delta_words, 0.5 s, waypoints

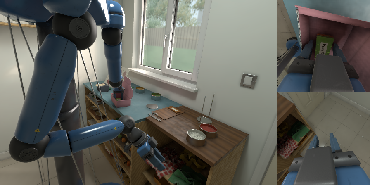R 119 486 495, 69 71 -16, -15 -9 -99, 39. L -175 566 1378, 0 100 -1, 91 0 42, 68. Base. Camera 1416, 2 33 94, 100 -5 0

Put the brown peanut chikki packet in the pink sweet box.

R left 50 away 3 L left 16 up 68 near 2 cw 1 B500500500
